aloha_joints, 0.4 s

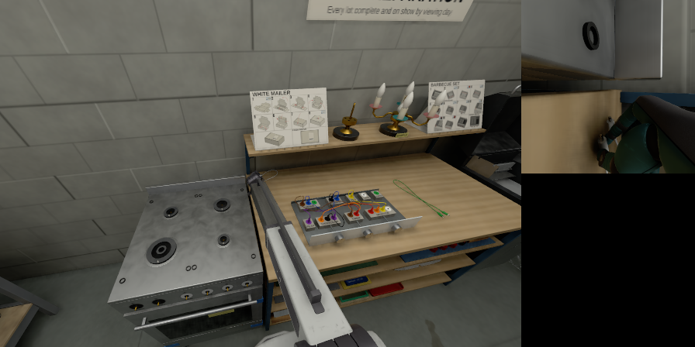R joints 0 78 297 -28 -28 -23, 963 -62 12, 29 -62 -73, 90 44 -1, 0, tips 14 42 121, 16 64 122, 6 37 86, -8 31 76, -18 32 68. Torso joints 692. Base. Camera 38 151 825, 77 -18 -61, -23 -97 0
[-0.001, 1.360, 0.297, -0.493, -0.495, -0.395, 0.00, 0.014, 0.042, 0.121, 0.016, 0.064, 0.122, 0.006, 0.037, 0.086, -0.008, 0.031, 0.076, -0.018, 0.032, 0.068, 0.692, 0.000, 0.000, 0.000]

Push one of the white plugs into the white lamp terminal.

[-0.001, 1.369, 0.296, -0.482, -0.506, -0.406, 0.00, 0.017, 0.057, 0.115, 0.018, 0.050, 0.119, 0.006, 0.035, 0.081, -0.008, 0.029, 0.070, -0.016, 0.030, 0.061, 0.692, 0.000, 0.000, 0.000]
